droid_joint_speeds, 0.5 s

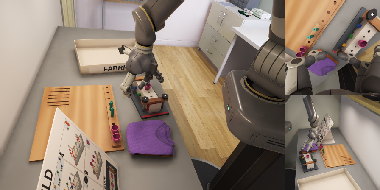R joints -45 32 -54 130 33 43 65, 467 -18 124, 2 -2 -100, -44 -90 1, 30, tips 0 -28 158, 30 125 157, 0 26 160, -30 124 157. Torso joints 771. Camera 367 574 588, 10 -77 -62, -96 -23 14

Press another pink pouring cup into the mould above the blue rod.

[-0.23, 0.16, 0.23, -0.24, -0.04, 0.06, 0.09, 0.80, 0.000, 0.000, 0.000, 0.000, 0.000, 0.000, 0.000, 0.000, 0.000, 0.000, 0.000, 0.000, 0.000]
